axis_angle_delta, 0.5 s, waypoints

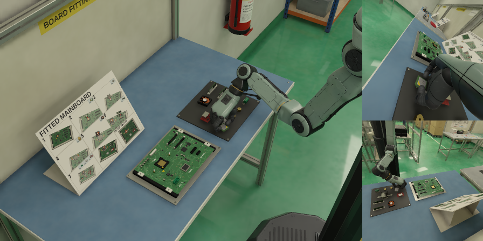R 478 -220 9, 4 5 -100, 65 76 7, 13, tips 23 33 128, 23 79 131, 8 52 90, -13 48 80. Camera 454 1085 1387, 11 -69 -72, -99 -16 1

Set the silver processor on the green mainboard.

position: 0.0 0.0 -0.2; rotation: 0.99 -0.09 0.10 0.1; gripper: 0.0; thumb: 0.1 0.8 -0.3; index: 0.2 -1.1 -0.4; middle: 0.0 0.0 -0.3; ring: 0.0 0.0 -0.4
